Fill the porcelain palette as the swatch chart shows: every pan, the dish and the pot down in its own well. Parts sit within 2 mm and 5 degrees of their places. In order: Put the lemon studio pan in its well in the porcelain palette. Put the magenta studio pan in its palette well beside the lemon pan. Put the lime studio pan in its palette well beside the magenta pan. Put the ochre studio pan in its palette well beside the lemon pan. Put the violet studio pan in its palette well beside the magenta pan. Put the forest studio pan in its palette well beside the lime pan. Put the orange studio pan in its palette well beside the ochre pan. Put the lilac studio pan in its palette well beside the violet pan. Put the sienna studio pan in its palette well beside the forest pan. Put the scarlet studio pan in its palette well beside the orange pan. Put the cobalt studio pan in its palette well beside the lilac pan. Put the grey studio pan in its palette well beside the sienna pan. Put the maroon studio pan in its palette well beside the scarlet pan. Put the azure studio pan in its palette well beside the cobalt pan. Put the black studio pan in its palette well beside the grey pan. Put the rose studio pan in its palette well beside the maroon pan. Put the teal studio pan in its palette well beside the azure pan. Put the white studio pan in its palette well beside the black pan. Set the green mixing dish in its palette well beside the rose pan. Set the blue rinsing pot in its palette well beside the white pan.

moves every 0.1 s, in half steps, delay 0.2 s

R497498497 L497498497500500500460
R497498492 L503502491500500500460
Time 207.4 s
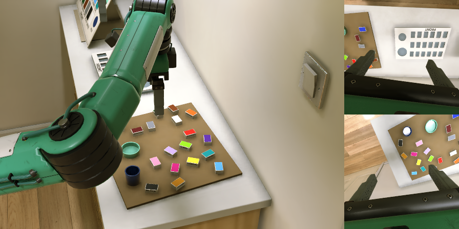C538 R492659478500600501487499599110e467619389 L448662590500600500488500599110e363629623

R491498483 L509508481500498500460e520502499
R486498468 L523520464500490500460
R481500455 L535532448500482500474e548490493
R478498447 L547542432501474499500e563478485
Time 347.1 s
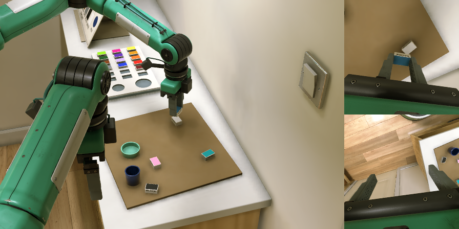C538 R466659415501600501487499599110e438629330 L502722546500600500549500587033e429643595

L428500616501538501500e408510564
L428498613501536501500e406512557
L427498615501536501500e403516552
L428500613500536500500e401516545
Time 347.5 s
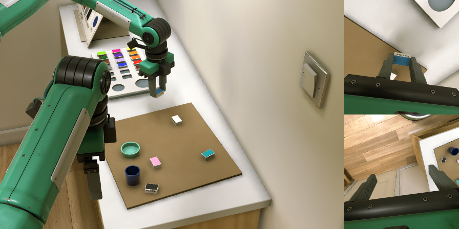C538 R466659416501600501487499599110e438629330 L488722570500600500571500571033e409643611

L429498615500536500500e407514536
L429500615501536501500
L431502610501536501500
L439506596500532500500
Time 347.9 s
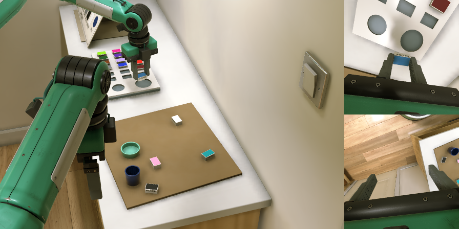C538 R466659416501600501487499599110e438629330 L471722597500600500588500547033e383647623

L445510586500526500500
L457518567501516501500
L469524548
L484524523
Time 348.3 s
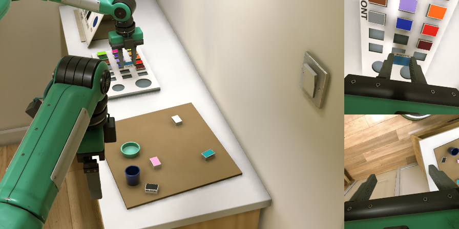C538 R465659416501600501487500599110e438629330 L460725616500600500596500530033e368652626

L493522507
L497512500
hold
hold
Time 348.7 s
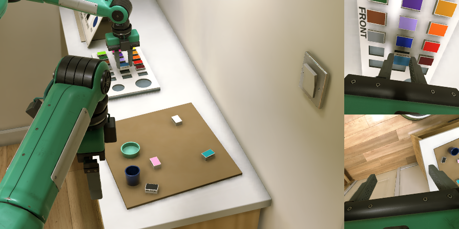C538 R466659416501600501487500599110e438629330 L458730619500600500596500529033e367653626

hold
hold
L498498496
L500498494
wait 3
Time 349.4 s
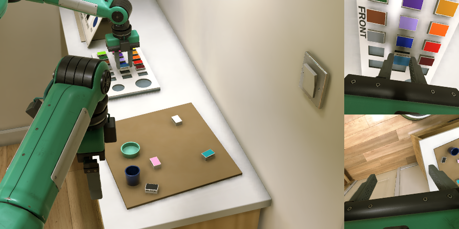C538 R466659416501600501487500599110e438629330 L458730619500600500596500529033e367653626

L497502497
L497508497
L499510499
L499508499
L499508499
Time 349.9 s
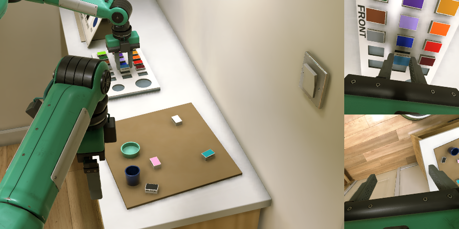C538 R466659416501600501487500599110e438629330 L458731618500600500596500529033e367653626

L499506499
L499506499
L499506499
L499504499
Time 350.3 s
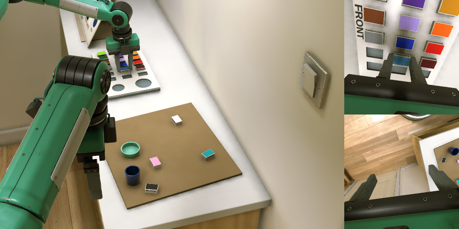C538 R466659416501600501487500599110e438629330 L458733618500600500596500529033e368653626

hold
hold
L499498499500500500510
L499498499500500500509
hold
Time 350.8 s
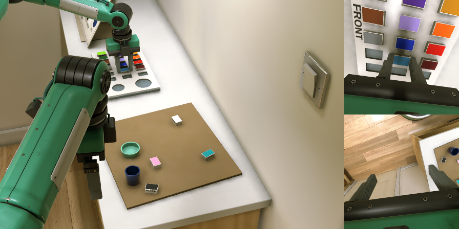C538 R466659416501600501487500599110e438629330 L458734618500600500596500529033e368653626

hold
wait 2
L499484499
L499466499
L499440499
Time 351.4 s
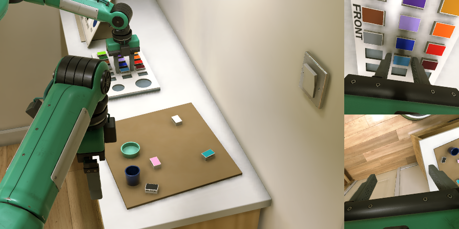C538 R466659416501600501487500599110e438629330 L458734618500600500596500529042e368653626

L500424492e493486499
L508422456500502500500e507480498
L517434414500506500500e528478496
L522458385500510500500
